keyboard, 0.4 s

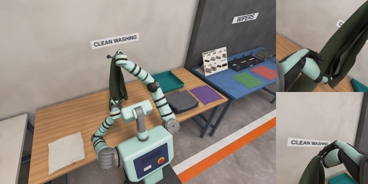R -176 482 974, -51 63 58, 36 -45 82, 0, tips 13 39 101, 19 47 105, 3 47 103. L -179 800 847, 46 25 85, 88 0 -47, 49, tips 13 -9 104, 17 -70 105, 3 -70 105. Base. Camera 1064, -1 65 76, 100 2 0

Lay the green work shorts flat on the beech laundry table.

L> d13 f3 w16 k6 e5 j3
